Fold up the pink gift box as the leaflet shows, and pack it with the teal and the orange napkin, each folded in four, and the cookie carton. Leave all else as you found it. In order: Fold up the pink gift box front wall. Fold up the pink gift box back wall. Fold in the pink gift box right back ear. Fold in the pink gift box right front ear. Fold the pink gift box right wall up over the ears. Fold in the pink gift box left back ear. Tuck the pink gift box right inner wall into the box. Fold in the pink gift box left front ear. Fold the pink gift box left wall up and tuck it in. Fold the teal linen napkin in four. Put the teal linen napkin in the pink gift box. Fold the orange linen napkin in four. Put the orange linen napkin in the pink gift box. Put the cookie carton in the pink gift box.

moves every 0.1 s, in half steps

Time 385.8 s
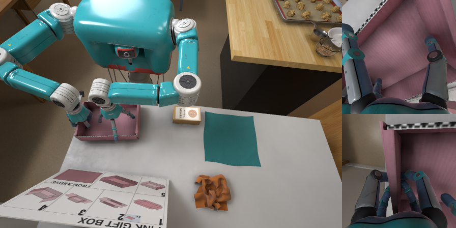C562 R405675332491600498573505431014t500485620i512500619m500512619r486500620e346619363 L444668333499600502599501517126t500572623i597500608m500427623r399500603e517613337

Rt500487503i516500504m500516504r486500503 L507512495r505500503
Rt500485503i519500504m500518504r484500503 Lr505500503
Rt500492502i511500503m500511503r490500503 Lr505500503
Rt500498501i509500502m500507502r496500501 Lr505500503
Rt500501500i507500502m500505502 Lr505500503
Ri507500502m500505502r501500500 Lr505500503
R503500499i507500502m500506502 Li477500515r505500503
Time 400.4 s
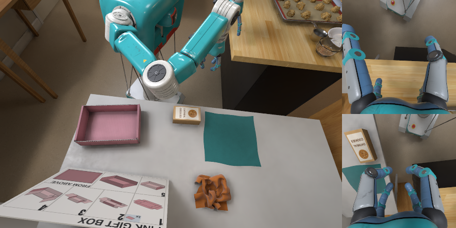C562 R545626379500600500584500554043t500472623i528500624m500528623r472500623e496596332 L576626445500600500433500574126t500572623i596500609m500427623r408500612e593593512

B521500493
B510500491
B506499488
B509499482
R501500498 B513498471
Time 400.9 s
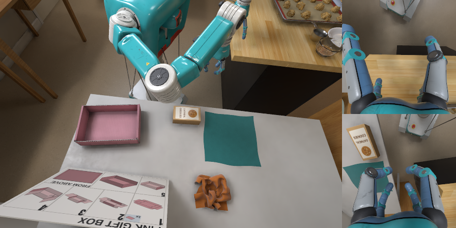C562 R547625374500600500586500550043t500472623i528500624m500528623r472500623e498596329 L580625438500600500436500577126t500572623i596500609m500427623r408500612e601593506

B517497461
B521496454
L499498497 B525494450
B529492445
B532490447
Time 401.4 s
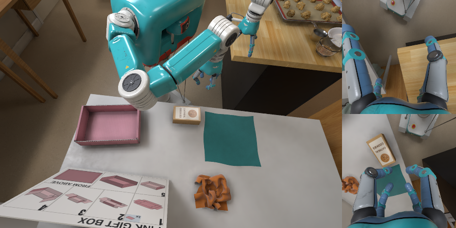C562 R538625357500600500595500531043t500472623i528500624m500528623r472500623e480596322 L584625413500600500453500588126t500572623i596500609m500427623r408500612e619593473

R498496499 B534488450
B536486447
B539483444
B539482442
B540479440
